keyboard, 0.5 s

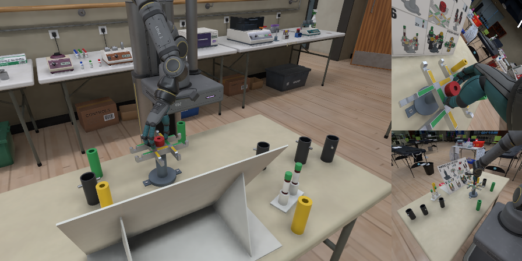R -115 397 642, 0 100 -1, -61 0 -79, 43, tips 13 12 105, 18 67 106, 4 67 105. Base. Camera 542, -1 49 87, 100 1 0

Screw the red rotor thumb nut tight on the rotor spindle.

> x15 thumb 0 7 0 index 0 -9 0 middle 0 -9 0
